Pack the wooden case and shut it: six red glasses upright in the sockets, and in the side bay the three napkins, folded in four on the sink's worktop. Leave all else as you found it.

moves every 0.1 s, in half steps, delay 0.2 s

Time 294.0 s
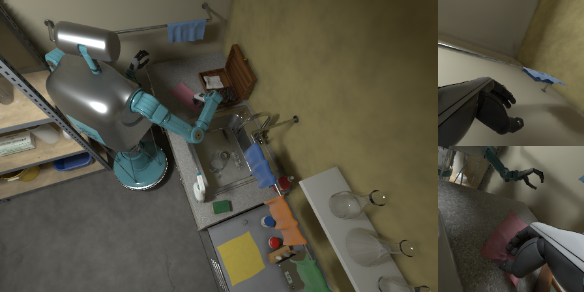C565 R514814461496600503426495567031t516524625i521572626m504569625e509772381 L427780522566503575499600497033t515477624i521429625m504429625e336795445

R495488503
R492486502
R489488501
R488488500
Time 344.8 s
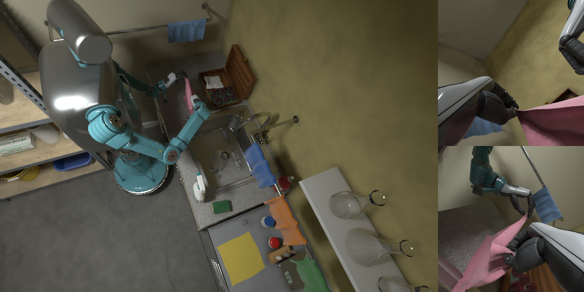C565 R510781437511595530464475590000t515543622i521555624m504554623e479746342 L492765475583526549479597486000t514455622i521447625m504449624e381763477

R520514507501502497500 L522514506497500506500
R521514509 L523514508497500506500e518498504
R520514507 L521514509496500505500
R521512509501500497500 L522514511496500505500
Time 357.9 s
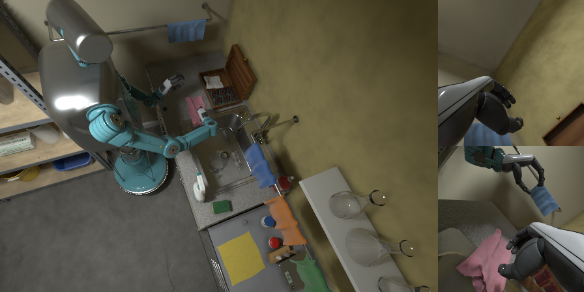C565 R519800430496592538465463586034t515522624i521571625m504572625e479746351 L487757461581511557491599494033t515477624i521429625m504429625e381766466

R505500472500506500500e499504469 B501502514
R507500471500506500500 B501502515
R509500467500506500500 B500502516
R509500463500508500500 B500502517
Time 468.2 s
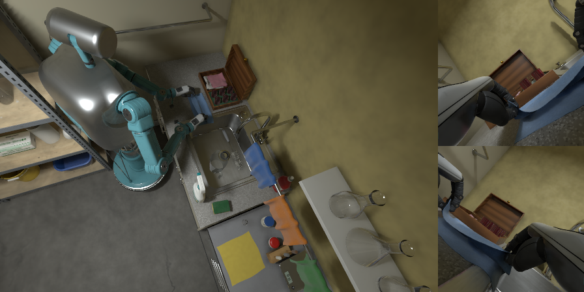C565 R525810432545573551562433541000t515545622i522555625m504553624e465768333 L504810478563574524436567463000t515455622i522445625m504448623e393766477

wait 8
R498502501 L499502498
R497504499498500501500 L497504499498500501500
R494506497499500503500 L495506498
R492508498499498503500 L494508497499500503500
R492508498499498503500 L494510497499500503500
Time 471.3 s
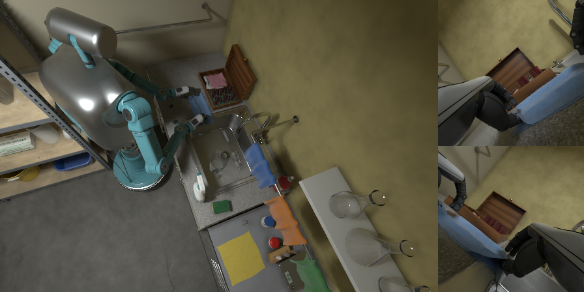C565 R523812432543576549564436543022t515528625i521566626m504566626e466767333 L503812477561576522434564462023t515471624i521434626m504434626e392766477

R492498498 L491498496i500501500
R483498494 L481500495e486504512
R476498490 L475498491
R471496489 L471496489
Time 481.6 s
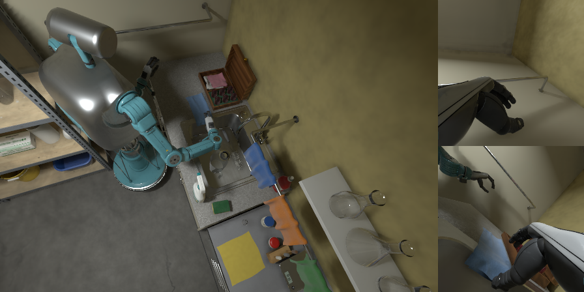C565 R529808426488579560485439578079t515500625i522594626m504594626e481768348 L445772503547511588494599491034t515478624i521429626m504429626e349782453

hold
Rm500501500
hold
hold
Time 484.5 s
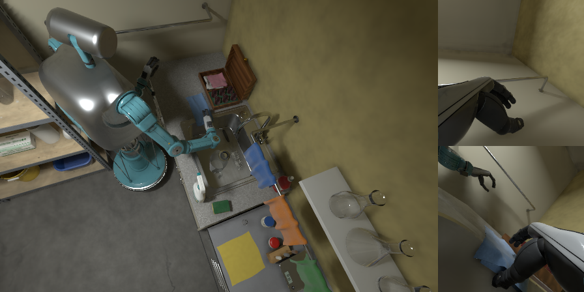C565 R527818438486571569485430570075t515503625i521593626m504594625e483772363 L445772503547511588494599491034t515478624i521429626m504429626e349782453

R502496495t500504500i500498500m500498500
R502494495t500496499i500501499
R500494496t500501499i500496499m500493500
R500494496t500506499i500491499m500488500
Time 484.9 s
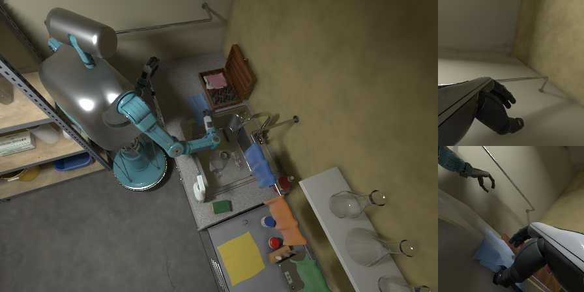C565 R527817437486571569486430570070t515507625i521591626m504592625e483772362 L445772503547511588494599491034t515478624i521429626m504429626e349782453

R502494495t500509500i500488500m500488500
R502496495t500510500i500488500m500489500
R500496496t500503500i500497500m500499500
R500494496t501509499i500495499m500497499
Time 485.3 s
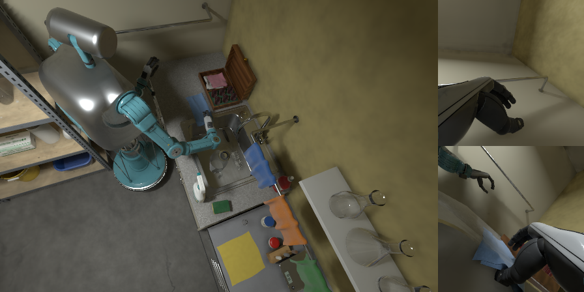C565 R527816436486571569485430570055t515512625i521582625m504581625e482772361 L445772503547511588494599491034t515478624i521429626m504429626e349782453

R502494495t500501500i500496500m500496500
R502496495t500503500
R500496496t499503500i500494500m500494500
R501494497t500504500i500496500m500495500
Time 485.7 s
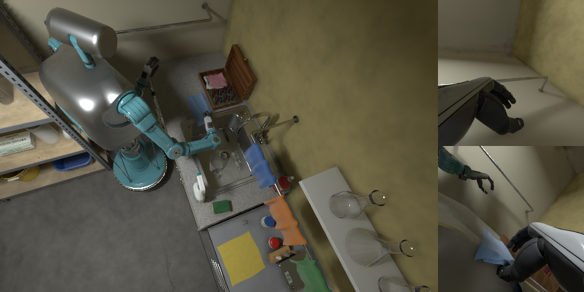C565 R527815435486571569486430570043t516518624i521575625m504576625e482772359 L445772503547511588494599491034t515478624i521429626m504429626e349782453

R503494496t500504500i500496500m500495500
Rt500504500i500496500m500495500
Rt500504500
Rt500505500
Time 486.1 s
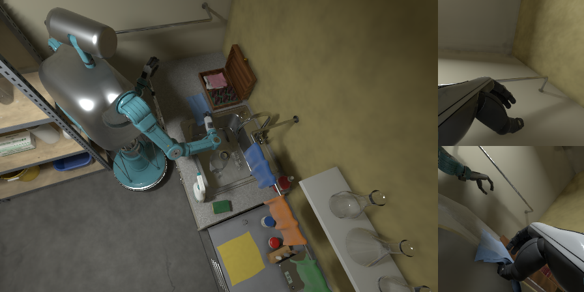C565 R528814434486571569485430570034t515521624i521570625m504570625e482772359 L445772503547511588494599491034t515478624i521429626m504429626e349782453

Rt500504499i500498500m500499500
Rt500502500i500499500
Rt500505499i500498500m500498500
Rt500499500i500501500m500499500
R501500497t499500500i500501500
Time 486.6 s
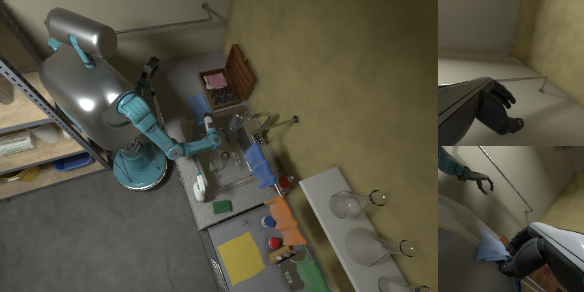C565 R528814434486571569485430570024t515528624i521566625m504566625e482772358 L445772503547511588494599491034t515478624i521429626m504429626e349782453

Rt500503500i500498500m500499500
R502500495502498499500t500502500m500497500
R502502495t500504500i500496500m500495500
R503502496500500500500t500503500i500496500m500495500
R501502497i500496500m500495500
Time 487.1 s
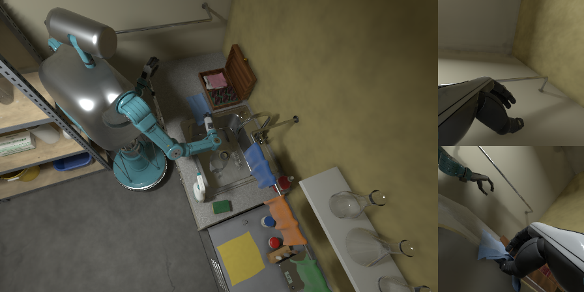C565 R528814433485571569485429569020t515529624i521565625m504564625e482772358 L445772503547511588494599491034t515478624i521429626m504429626e349782453

R500504496t500503500i500496500m500495500
R502504495t500503500i500496500m500495500
R502504495t500503500i500496500m500495500
R500504496t500503500i500496500m500495500
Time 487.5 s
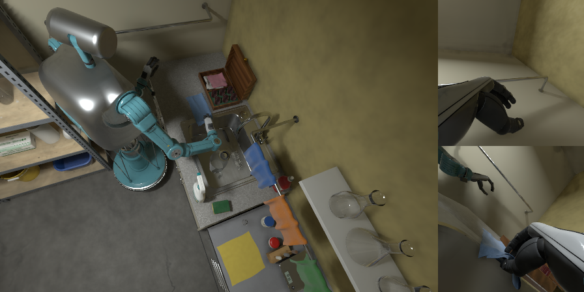C565 R528815432485571569485429569011t515533624i521560625m504557625e483771358 L445772503547511588494599491034t515478624i521429626m504429626e349782453

Rt500503500i500496500m500495500
Rt500504500i500496500m500495500
R500500500i500495500m500495500
Rt499504500i500495500m500495500
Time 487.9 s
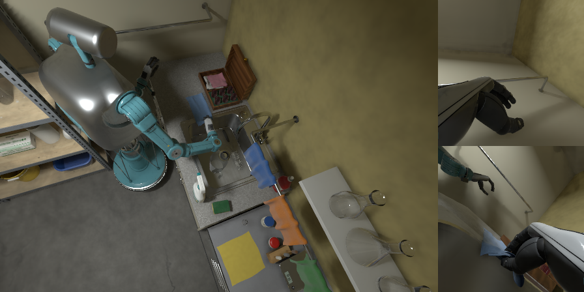C565 R528815431485571569485429569003t516536624i521556625m504552626e483771358 L445772503547511588494599491034t515478624i521429626m504429626e349782453

Rt499504501i500495500
Rt500505500i500495499
Rt500507500i500494499
Rt500507499i500497499
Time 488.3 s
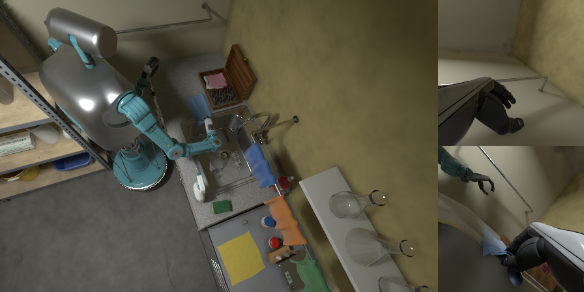C565 R528815431485571569485429569000t515537625i521552626m504549627e483771358 L445772503547511588494599491034t515478624i521429626m504429626e349782453

Rt500510497i500493498m501496498
Rt501515494i499490496m501494496
Rt501518493i499488495m501493496
hold
R499494503497500499500
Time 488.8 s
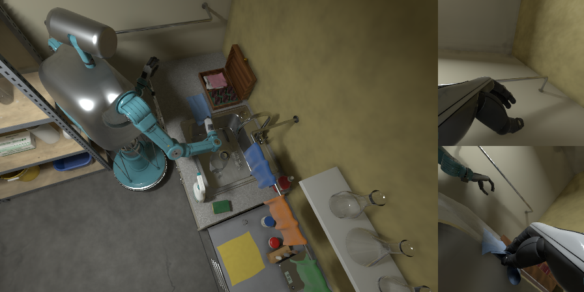C565 R528815431485571569485429569000t516538626i522551626m504548626e483771358 L445772503547511588494599491034t515478624i521429626m504429626e349782453

R499488507495500498500
R497482511491500496500e497494479
R496478514488500495500
R494472517485500494500
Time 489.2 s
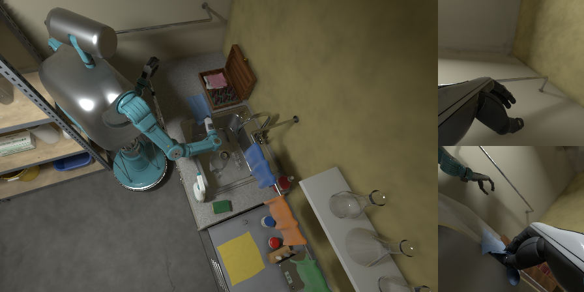C565 R528814432486572568484431570000t516539625i523551626m504548626e482771357 L445772503547511588494599491034t515478624i521429626m504429626e349782453

R491470521483502494500
R490470524480500493500
R490472524479500491500
R490472524479500491500
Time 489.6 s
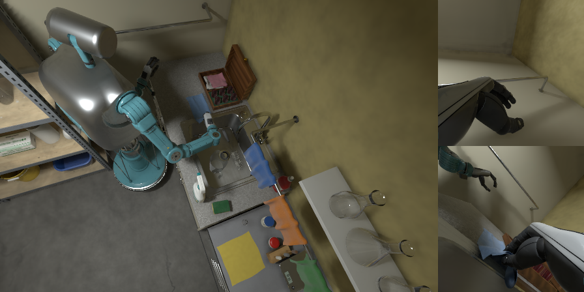C565 R527809435489580559482440578000t516539625i523551626m504548626e482770352 L445772503547511588494599491034t515478624i521429626m504429626e349782453

R489476522482500492500
R494486515490500494500
R498494505
hold
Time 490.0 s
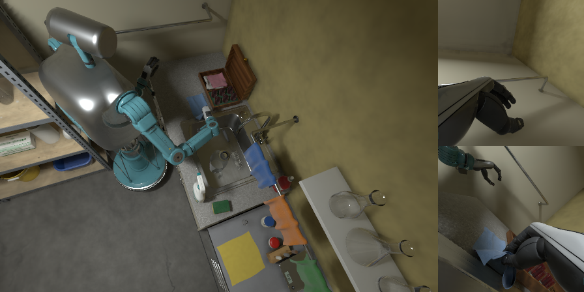C565 R525804440494588546479454586000t516539625i523551626m504548626e485767349 L445772503547511588494599491034t515478624i521429626m504429626e349782453

hold
R498500501498500501500
R494494510490500499500
R493486520483500494500
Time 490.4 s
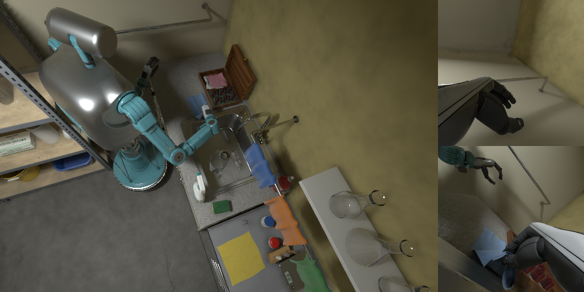C565 R525803440496589545478455586000t516539625i523551626m504548626e486766349 L445772503547511588494599491034t515478624i521429626m504429626e349782453

R491480525479500491500
R489480525477500492500
R487484526477500492500
R488486527479500491500
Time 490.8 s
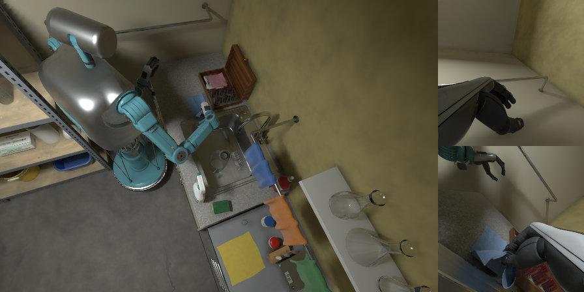C565 R524801443499593536477465591000t516539625i523551626m504548626e489764349 L445772503547511588494599491034t515478624i521429626m504429626e349782453

R489488529480500493500
R488490527480500493500
R488492527479500491500
R489494529479500491500
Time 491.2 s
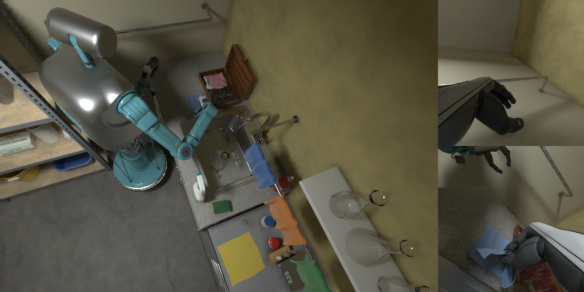C565 R521798448504598520475481595000t516539625i523551626m504548626e495761354 L445772503547511588494599491034t515478624i521429626m504429626e349782453

R489496529479498491500
R488498527479498491500
R488500527479500491500
R489502529480500493500
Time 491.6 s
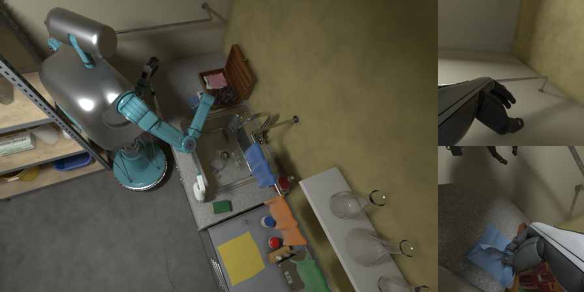C565 R519797454511599505474498597000t516539625i523551626m504548626e498760363 L445772503547511588494599491034t515478624i521429626m504429626e349782453

R487506530480500493500
R487508530479500491500
R487508530479500491500
R489510529479500491500
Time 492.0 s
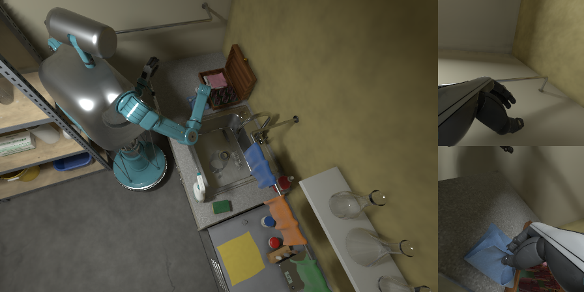C565 R516798460517598488475516595000t516539625i523551626m504548626e500759378 L445772503547511588494599491034t515478624i521429626m504429626e349782453

R488514527479500491500
R488516527479500491500
R488516527480500493500
R489516525482500492500
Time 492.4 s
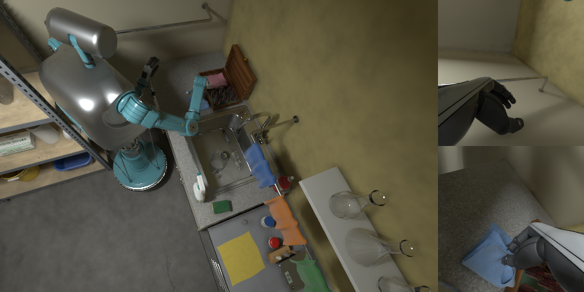C565 R514800465523594475476531592000t516539625i523551626m504548626e500758387 L445772503547511588494599491034t515478624i521429626m504429626e349782453

R491516521484500493500
R494514517488500495500
R495510512491500496500
R496506509494498497500
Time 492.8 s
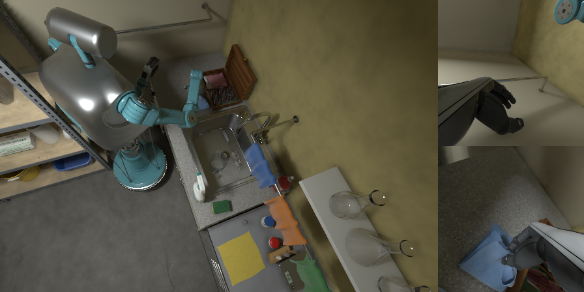C565 R512803469528588462478544587000t516539625i523551626m504548626e497757398 L445772503547511588494599491034t515478624i521429626m504429626e349782453

hold
hold
hold
hold
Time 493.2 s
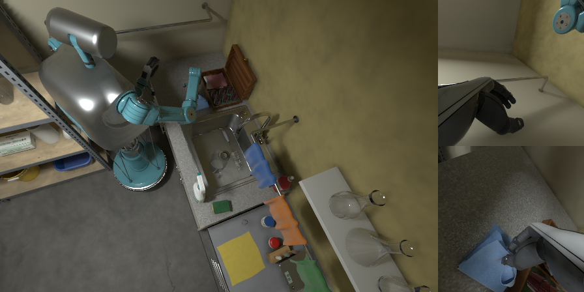C565 R512804471530586458479549584000t516539625i523551626m504548626e496756402 L445772503547511588494599491034t515478624i521429626m504429626e349782453

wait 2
R499504503497502499500
R498506505495502498500
R497510511494500497500
R494512515491500496500
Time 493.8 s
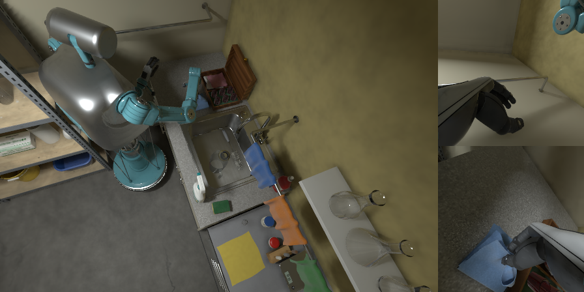C565 R512805472530585457479550584000t516539625i523551626m504548626e496756403 L445772503547511588494599491034t515478624i521429626m504429626e349782453

R493516516488500495500
R493516516487500493500
R495516516487500493500
R494516515488500495500
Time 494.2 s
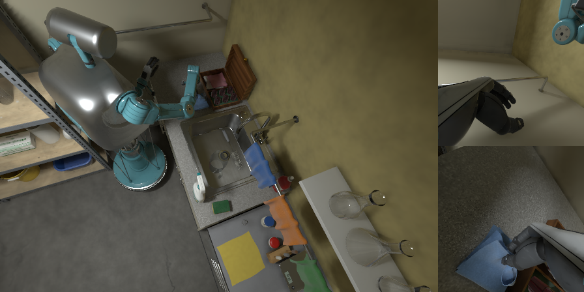C565 R511807474532581450481557580000t516539625i523551626m504548626e493754408 L445772503547511588494599491034t515478624i521429626m504429626e349782453

R495512512491500496500
R496510509494500497500
R497508506496500497500
R497508504496500497500
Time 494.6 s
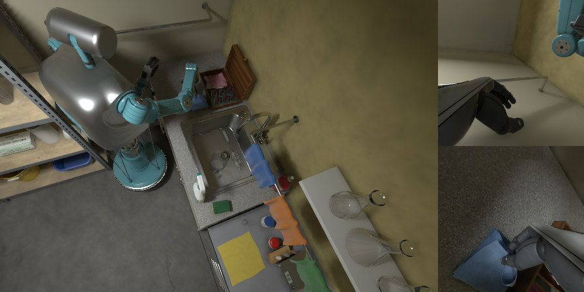C565 R510810477535575444483564575000t516539625i523551626m504548626e489751416 L445772503547511588494599491034t515478624i521429626m504429626e349782453

hold
hold
hold
R502498499t501516494i497489496m500495497
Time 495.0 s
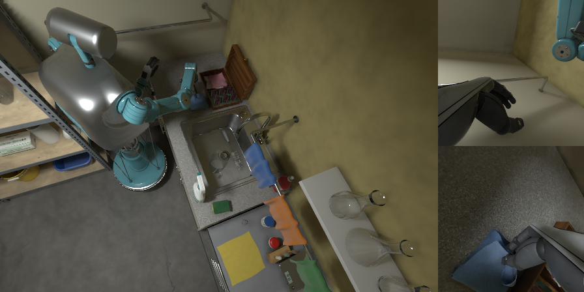C565 R509811477536573442484566574000t516539625i523551626m504548626e488750419 L445772503547511588494599491034t515478624i521429626m504429626e349782453

R502496499500498500500t500507497i498497499m500502499
R501496497t500494499i499511501m499514500
R500496496t500488499i499511499m500518500
R502496495t501486499i499518499
R502496495t500490500i500513498m500509500
